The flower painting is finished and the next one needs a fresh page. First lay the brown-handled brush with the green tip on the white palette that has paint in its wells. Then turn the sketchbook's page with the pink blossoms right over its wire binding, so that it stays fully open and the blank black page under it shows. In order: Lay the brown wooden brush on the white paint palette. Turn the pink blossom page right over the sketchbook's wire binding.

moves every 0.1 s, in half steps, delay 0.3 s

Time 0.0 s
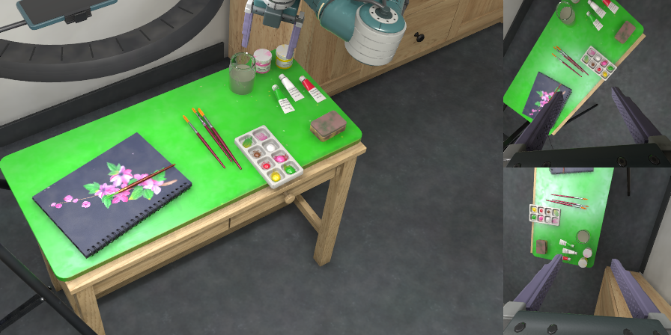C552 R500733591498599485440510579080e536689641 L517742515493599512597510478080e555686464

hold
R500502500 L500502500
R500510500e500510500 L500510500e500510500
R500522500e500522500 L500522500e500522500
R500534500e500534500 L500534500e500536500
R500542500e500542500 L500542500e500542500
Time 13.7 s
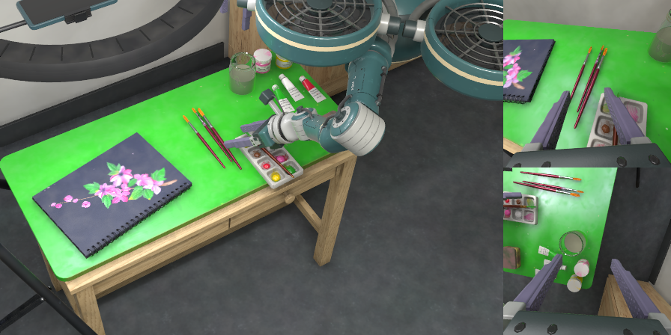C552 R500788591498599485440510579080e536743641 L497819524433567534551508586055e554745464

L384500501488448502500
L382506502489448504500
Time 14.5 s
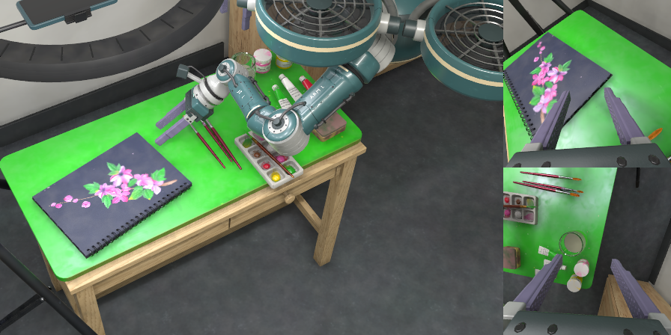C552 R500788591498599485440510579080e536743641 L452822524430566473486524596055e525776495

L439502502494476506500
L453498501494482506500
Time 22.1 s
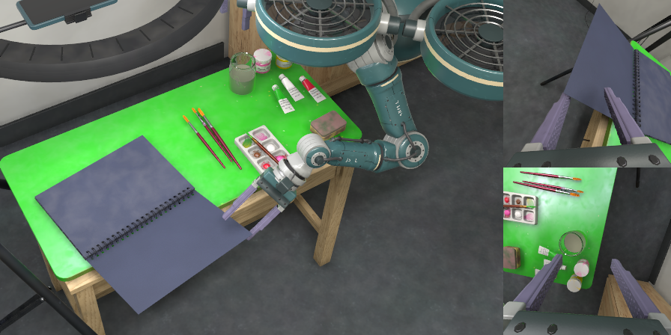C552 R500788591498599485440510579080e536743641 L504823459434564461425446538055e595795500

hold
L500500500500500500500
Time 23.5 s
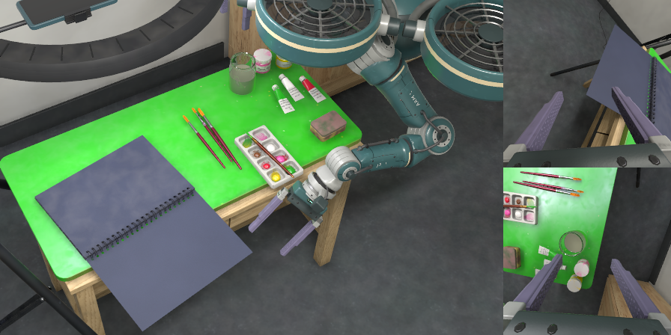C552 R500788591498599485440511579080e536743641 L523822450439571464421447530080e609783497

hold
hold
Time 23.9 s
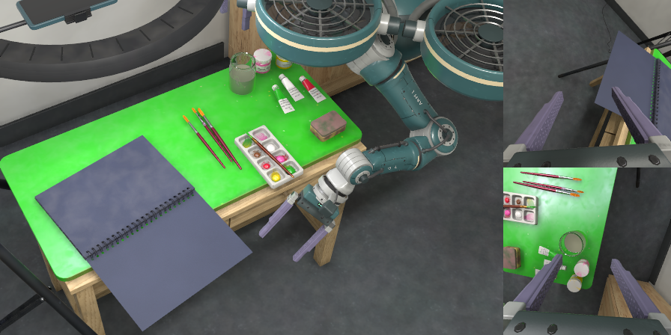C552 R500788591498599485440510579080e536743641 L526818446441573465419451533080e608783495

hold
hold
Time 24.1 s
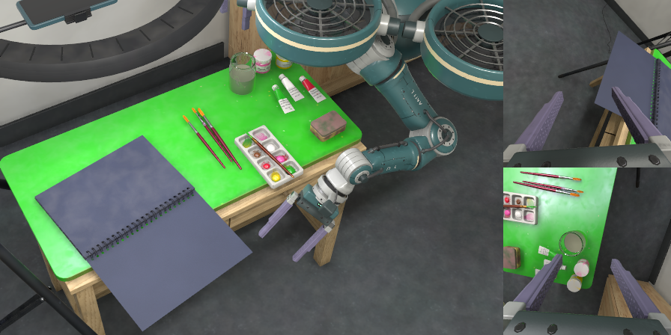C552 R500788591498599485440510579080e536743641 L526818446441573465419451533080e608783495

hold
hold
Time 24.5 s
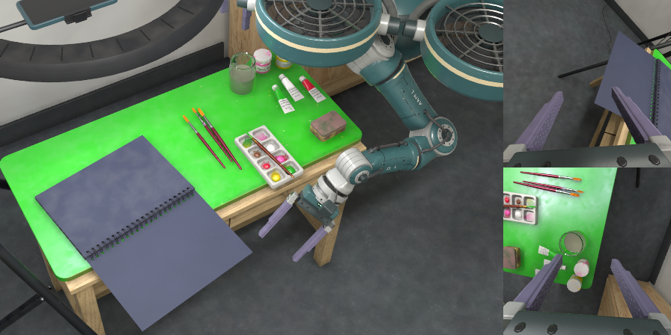C552 R500788591498599485440510579080e536743641 L526818446441573465419451533080e608783495

hold
hold
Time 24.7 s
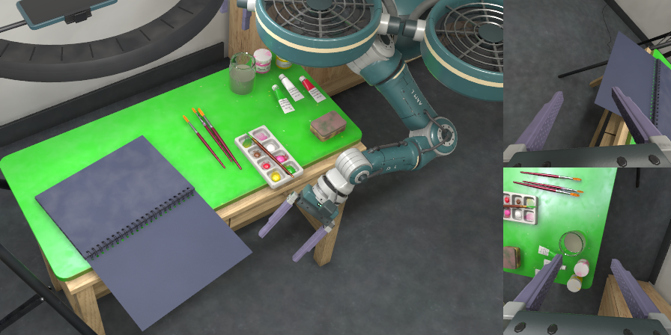C552 R500788591498599485440510579080e536743641 L526818446441573465419451533080e608783495

done
